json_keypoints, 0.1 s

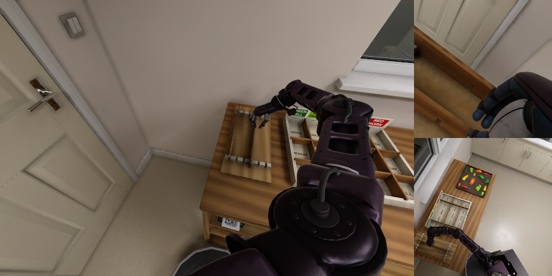R 408 -526 80, -8 9 -99, 75 66 0, 11, tips 13 28 104, 18 51 105, 3 51 105, -10 52 102, -23 53 92. Base. Head -34 49. Camera 115 -48 583, 54 -37 -75, -56 -83 0
{"arm": {"points": [417.8, -536.5, 198.9, 396.8, -535.9, 79.7, 420.0, -515.5, 79.8], "thumb": [12.9, 27.7, 104.4], "index": [17.8, 51.1, 104.9], "middle": [2.8, 51.3, 105.2], "ring": [-10.1, 51.7, 102.4], "little": [-22.8, 53.4, 92.0]}, "base": [0.0, 0.0, 0.000], "head": [-0.600, 0.851]}

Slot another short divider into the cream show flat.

{"arm": {"points": [418.6, -532.0, 189.1, 397.7, -531.4, 70.0, 420.8, -511.0, 70.0], "thumb": [13.3, 27.6, 104.4], "index": [17.8, 50.6, 105.1], "middle": [2.9, 51.2, 104.6], "ring": [-10.0, 52.2, 102.3], "little": [-22.7, 53.4, 92.1]}, "base": [-0.1, -0.1, 0.000]}
